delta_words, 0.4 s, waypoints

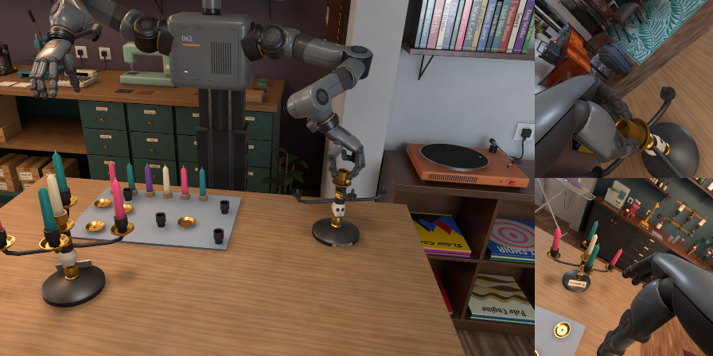R -534 303 1108, 11 98 -16, -18 -14 -97, 96, tips 17 -13 122, 29 106 123, 6 107 125, -18 107 121. L 230 492 1044, -1 100 1, -99 -1 12, 27, tips 16 -20 124, 25 -63 125, 6 -65 125, -13 -40 66. Camera 1557, 2 44 90, 100 -3 0

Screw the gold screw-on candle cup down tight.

R up 1 away 1 tipaway 0 L left 2 away 1 tipnear 1 cw 51 close 18t501483496i499506498m500508497r500500497
